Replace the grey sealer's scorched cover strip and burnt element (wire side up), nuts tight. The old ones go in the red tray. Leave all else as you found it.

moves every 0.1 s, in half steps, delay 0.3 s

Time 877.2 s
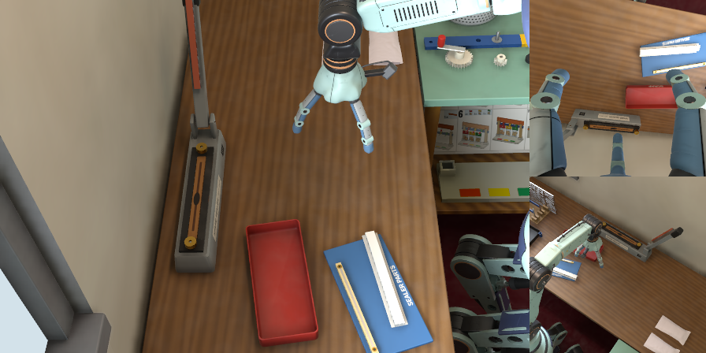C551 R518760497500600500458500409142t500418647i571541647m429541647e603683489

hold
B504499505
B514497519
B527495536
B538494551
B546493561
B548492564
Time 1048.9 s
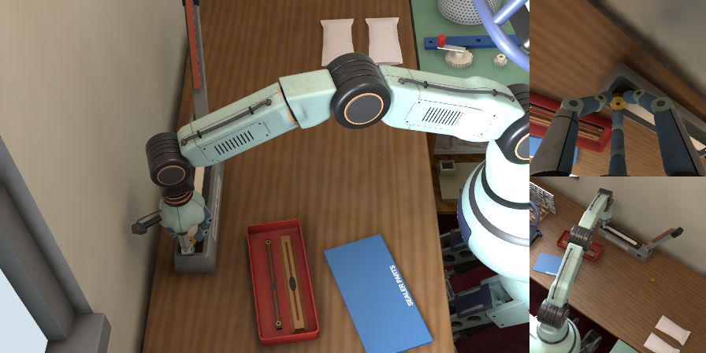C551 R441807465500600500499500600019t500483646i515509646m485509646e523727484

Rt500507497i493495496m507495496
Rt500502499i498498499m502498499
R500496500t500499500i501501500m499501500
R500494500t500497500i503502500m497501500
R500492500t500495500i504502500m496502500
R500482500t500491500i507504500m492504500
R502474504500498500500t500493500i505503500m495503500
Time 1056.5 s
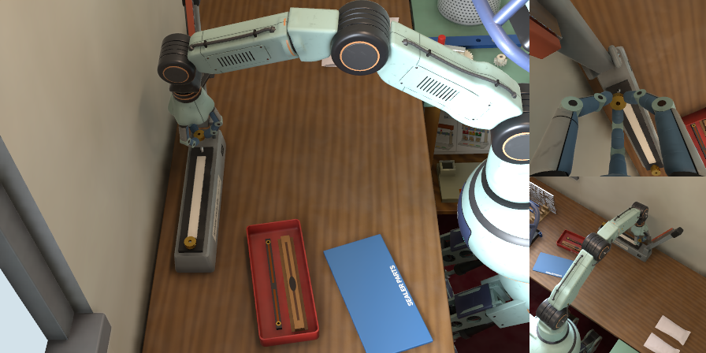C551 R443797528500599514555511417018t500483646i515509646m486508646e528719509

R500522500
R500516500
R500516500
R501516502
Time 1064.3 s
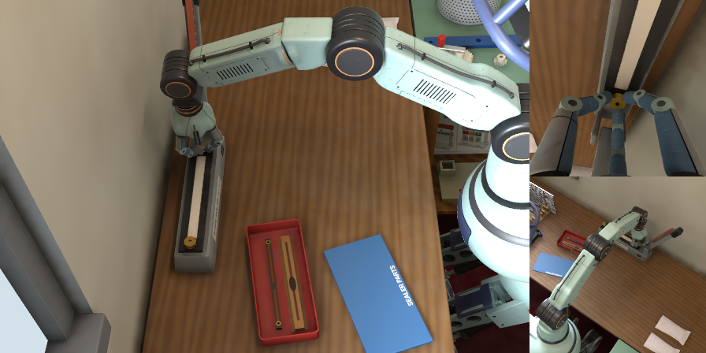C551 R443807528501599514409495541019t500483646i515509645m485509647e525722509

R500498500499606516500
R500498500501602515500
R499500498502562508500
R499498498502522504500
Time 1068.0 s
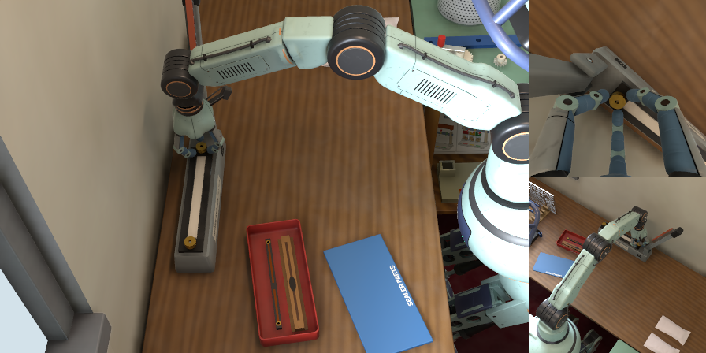C551 R443806528501599514512514402029t500478646i520511647m481511647e526721509

R500500500502586513500t500502499i497499499m502499499
R500500500501604515500t500506498i493497496m506496496
R500500500499606516500t500510496i489494494m509493493
R501500502500604513500t500510496i488494494m511492493
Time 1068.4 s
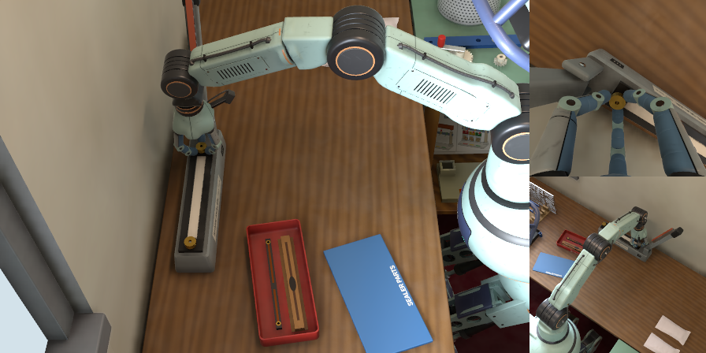C551 R443807528501599514491514401022t500479647i516509648m485509648e526721509

R500500500500604513500
R500500500501606515500
R500498500501606515500
R500498500499606516500
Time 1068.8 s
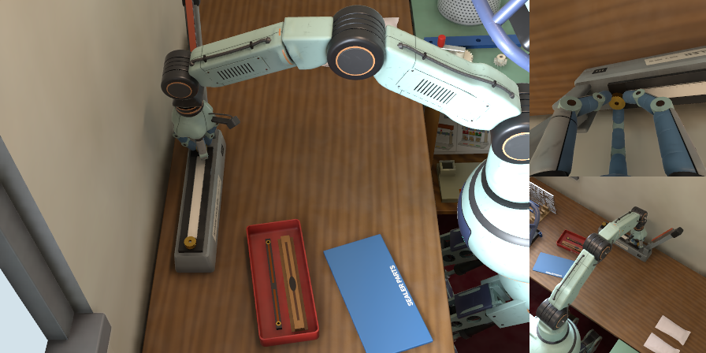C551 R443807528501599514422509438019t500482646i515508646m486509646e526722509

R500500500499606516500
R500498500501606515500
R499498498501606515500
R499500498501604515500
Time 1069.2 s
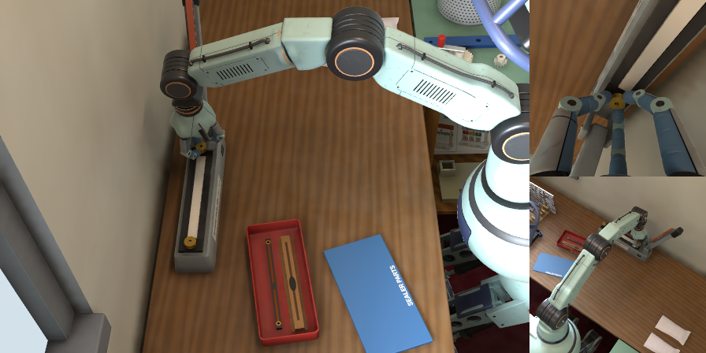C551 R443807528501599514401499514019t500482646i515508646m486509647e526722509

R499498498501606515500
R499498498501606515500
R499500498501600515500
R499498498501562511500
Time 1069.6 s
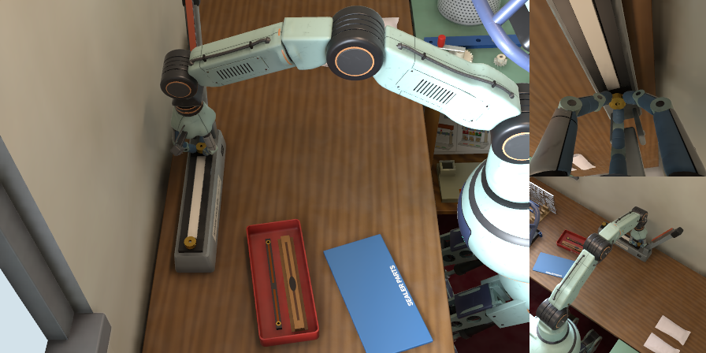C551 R443807528501599514442489581019t500482646i515509646m486510647e525722509

R499498498502520504500
hold
R500498500500500500500t500506498m511492494
hold
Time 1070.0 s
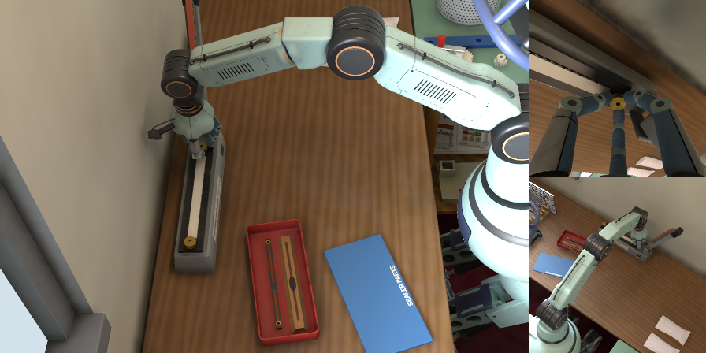C551 R443807528501599514505486599019t500483645i515509647m486510647e526721509

Rt500505499i491495496m508494496
R499498498502496499500t500502500i497498499m503498499
R499496498502490499500t500499500i501501500m499501500
R499492498499486498500t500497500i503502500m497501500
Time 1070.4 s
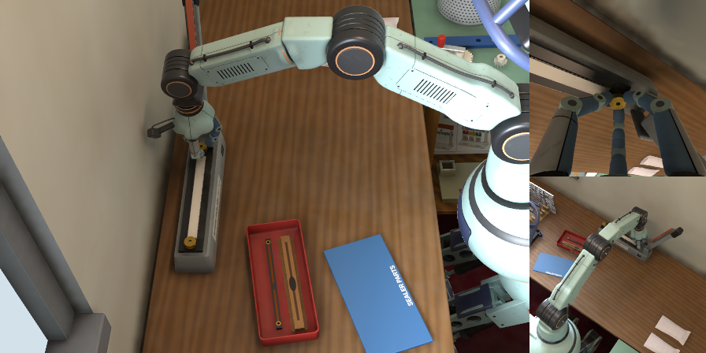C551 R443807528501599514507486599019t500483646i515509647m486510647e526721509

R499490498501478497500t500496499i504502499m497502499
R500494500501448493500m498501499
R500498500501416488500t500498500i503501500m497501500
R500500500500404487500t500498501
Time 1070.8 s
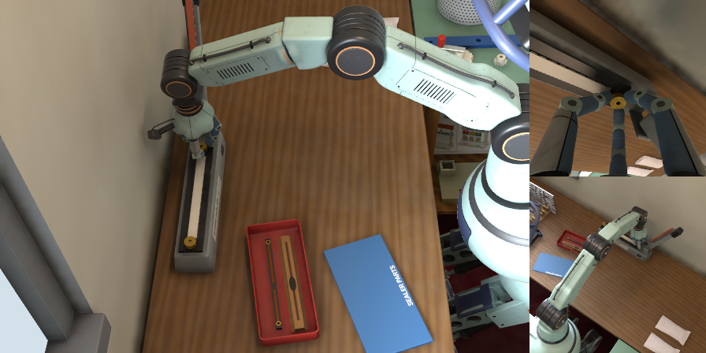C551 R443806527501599514501486599023t500482646i516510647m484512648e526721509

R500500500499402485500m498500500
R500500500499402485500m499499500
R500500500500402487500
R500500500500400487500t500499500
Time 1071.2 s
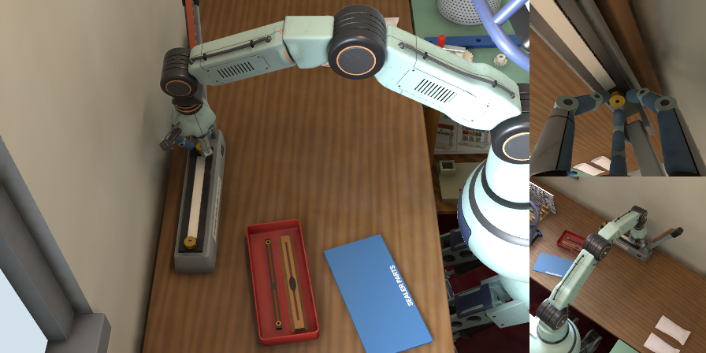C551 R443805527500599514448488584029t500478646i519512647m481513647e526721508

R500500500499400485500
R500500500499400485500
R500500500500400487500
R500500500500400487500
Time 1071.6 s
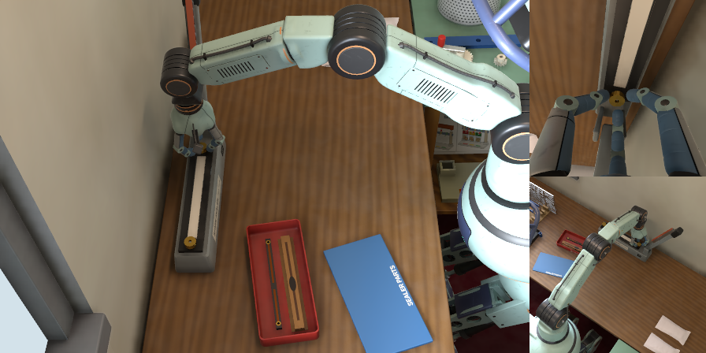C551 R443805527500599514403497526030t500477646i520512647m480512647e526721508

R500500500500402487500
R500502500500400487500
R500500500502400486500
R500500500502402486500
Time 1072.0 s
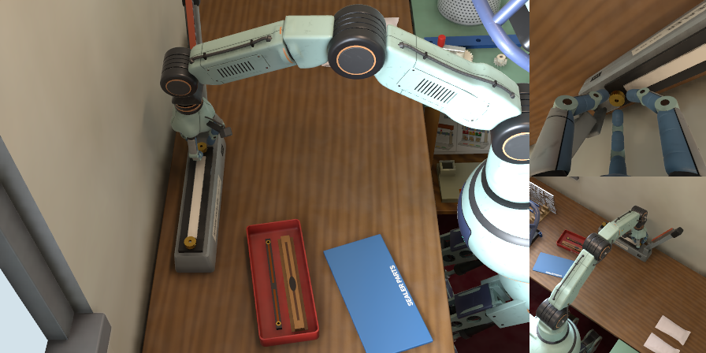C551 R443805527500599514413507452031t500477646i520512647m480512647e526721509

R500500500500406487500
R501504502499428489500
R501506502501452493500
R500506500500476496500
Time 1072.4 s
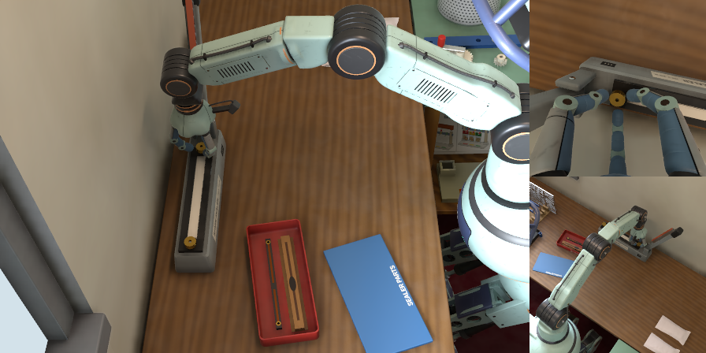C551 R443805527500599514471514405031t500477646i520512647m480512647e526721508

hold
hold
hold
R500502500501504502500t500504500i495497500m505497500
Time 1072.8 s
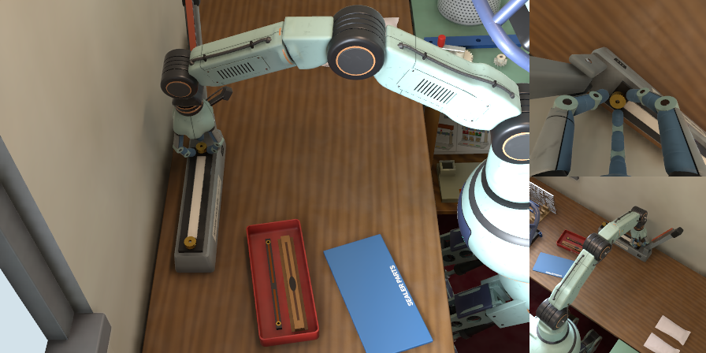C551 R443806528501599514510514402031t500477646i520512647m480512647e526721509

R500504500501508502500
R500504500500510500500t500504501m505497500
R500502500499516503500t500504500i495497499m505497499
R500500500499550507500t500499500i499499500m505497500
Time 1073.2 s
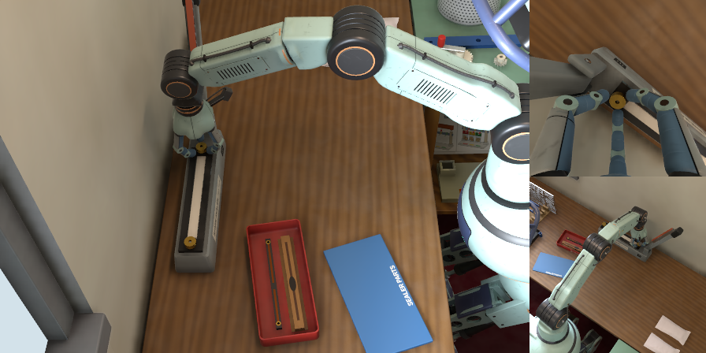C551 R443807528500599514509514401027t500478646i518511647m482511647e526721509

R500500500499586512500t500502499i498499499m502499499
R500500500501602515500t500506498i493497497m506496497
R501500502501604515500t500510496i489495494m509493494
R500500500501606515500t500510496i487494494m511492493
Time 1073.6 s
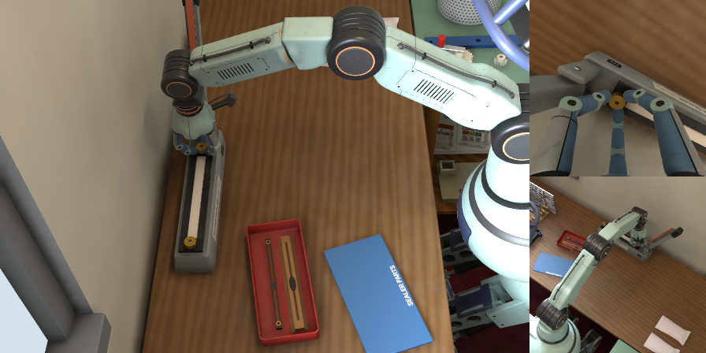C551 R443807527501599514480514403021t500480647i516508647m485509648e526721509

R500500500500606513500i488494494
R500500500500604513500
R500500500501604515500m511492493
R500500500501604515500
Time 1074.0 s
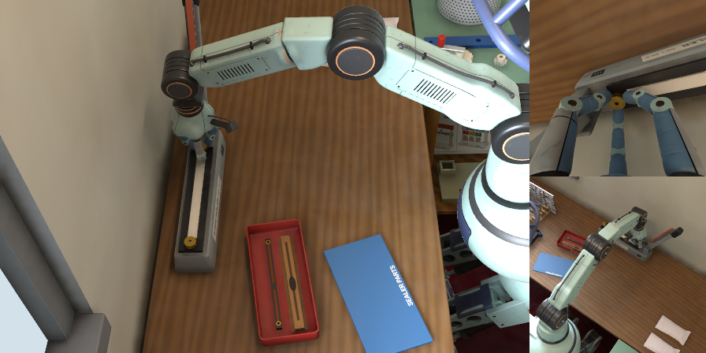C551 R443807528501599514415508447019t500482646i515508646m486509647e526721509

R500498500499606516500
R500498500499606516500
R500500500501606515500
R500500500501606515500
